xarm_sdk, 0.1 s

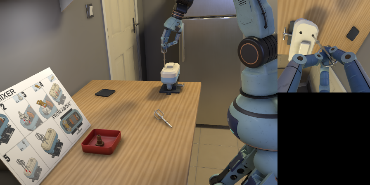R 324 -327 253, 38 2 -92, 87 -33 35, 0, tips 0 0 142, 9 0 146, -3 4 143. Base. Camera 327 1018 550, 10 -92 -37, -99 -8 -7
arm.set_servo_cartesian([323.8, -326.9, 253.0, 159.0, -8.4, 72.3])
arm.set_gripper_position(0)
arm.move_thumb(0.0, 0.3, 141.8)
arm.move_index(9.0, -0.3, 145.9)
arm.move_middle(-3.5, 4.4, 143.1)
base.move(0.0, 0.0, 0.0)

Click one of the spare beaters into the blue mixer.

arm.set_servo_cartesian([323.7, -326.7, 248.0, 159.5, -9.2, 71.8])
arm.set_gripper_position(100)
arm.move_thumb(0.0, 10.9, 134.7)
arm.move_index(-18.7, -9.9, 126.1)
arm.move_middle(14.7, -8.5, 127.6)
base.move(-0.1, -0.1, 0.0)
